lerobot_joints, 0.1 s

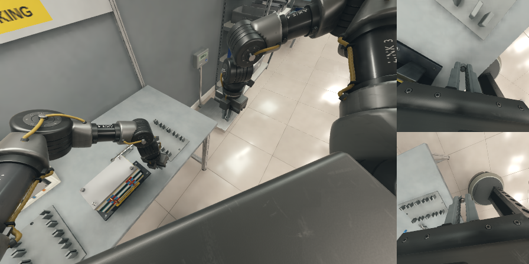R joints 116 38 -122 122 -67 10 -127, 453 -279 1154, 0 -1 -100, -89 -45 1, 12. L joints 79 3 -121 87 -58 -10 140, 459 56 900, 1 0 -100, -57 -82 0, 12. Torso joints 915. Base. Camera 118 -27 1601, 55 -21 -81, -35 -94 0
{"right_j1.pos": 116.2, "right_j2.pos": 38.5, "right_j3.pos": -121.9, "right_j4.pos": 121.9, "right_j5.pos": -67.3, "right_j6.pos": 9.7, "right_j7.pos": -127.0, "right_grip.pos": 11, "left_j1.pos": 78.9, "left_j2.pos": 3.1, "left_j3.pos": -120.9, "left_j4.pos": 86.7, "left_j5.pos": -57.7, "left_j6.pos": -9.7, "left_j7.pos": 139.5, "left_grip.pos": 11, "t1.pos": 915.1, "forward.pos": 0.0, "left.pos": 0.0, "turn_left.pos": 0.0}

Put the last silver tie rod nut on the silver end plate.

{"right_j1.pos": 112.1, "right_j2.pos": 30.1, "right_j3.pos": -121.0, "right_j4.pos": 120.9, "right_j5.pos": -64.0, "right_j6.pos": 6.8, "right_j7.pos": -129.6, "right_grip.pos": 0, "left_j1.pos": 82.9, "left_j2.pos": 7.2, "left_j3.pos": -119.3, "left_j4.pos": 97.9, "left_j5.pos": -60.8, "left_j6.pos": -10.9, "left_j7.pos": 143.4, "left_grip.pos": 0, "t1.pos": 915.5, "forward.pos": 0.0, "left.pos": 0.0, "turn_left.pos": 0.0}
